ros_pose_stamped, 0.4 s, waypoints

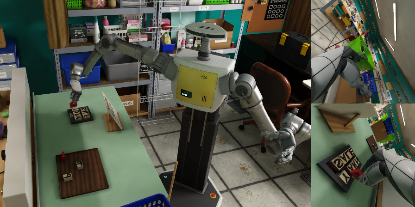R 183 -817 97, 36 -22 -91, 56 83 2, 1, tips 17 38 133, 18 64 135, 7 48 68, -12 47 60. L 484 436 468, 74 -67 12, -67 -70 24, 104, tips 9 10 133, 25 -112 135, 6 -113 135, -11 -113 131. Base. Camera 1507 389 1199, -77 -35 -53, -44 90 6
right_pose: {position: {x: 0.1833, y: -0.8166, z: 0.0968}, orientation: {x: 0.288, y: 0.933, z: -0.053, w: 0.207}}
right_gripper: {position: 0.0014}
right_thumb: {thumb_x: 0.0166, thumb_y: 0.0384, thumb_z: 0.1333}
right_index: {index_x: 0.0179, index_y: 0.0636, index_z: 0.1347}
right_middle: {middle_x: 0.0069, middle_y: 0.0484, middle_z: 0.0679}
right_ring: {ring_x: -0.0116, ring_y: 0.0469, ring_z: 0.0600}
left_pose: {position: {x: 0.4838, y: 0.4364, z: 0.4684}, orientation: {x: 0.644, y: -0.161, z: 0.659, w: 0.353}}
left_gripper: {position: 0.1037}
left_thumb: {thumb_x: 0.0088, thumb_y: 0.0099, thumb_z: 0.1331}
left_index: {index_x: 0.0249, index_y: -0.1125, index_z: 0.1348}
left_middle: {middle_x: 0.0065, middle_y: -0.1125, middle_z: 0.1353}
left_ring: {ring_x: -0.0114, ring_y: -0.1133, ring_z: 0.1313}
base: {forward: 0.0000, left: 0.0000, turn_left: 0.000}

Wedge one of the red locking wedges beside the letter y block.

right_pose: {position: {x: 0.1501, y: -0.8351, z: 0.0748}, orientation: {x: 0.335, y: 0.917, z: -0.062, w: 0.208}}
right_gripper: {position: 0.0000}
right_thumb: {thumb_x: 0.0176, thumb_y: 0.0543, thumb_z: 0.1282}
right_index: {index_x: 0.0204, index_y: 0.0483, index_z: 0.1283}
right_middle: {middle_x: 0.0069, middle_y: 0.0484, middle_z: 0.0678}
right_ring: {ring_x: -0.0116, ring_y: 0.0469, ring_z: 0.0601}
left_pose: {position: {x: 0.4842, y: 0.4370, z: 0.4681}, orientation: {x: 0.644, y: -0.160, z: 0.659, w: 0.353}}
base: {forward: 0.0001, left: 0.0002, turn_left: 0.000}
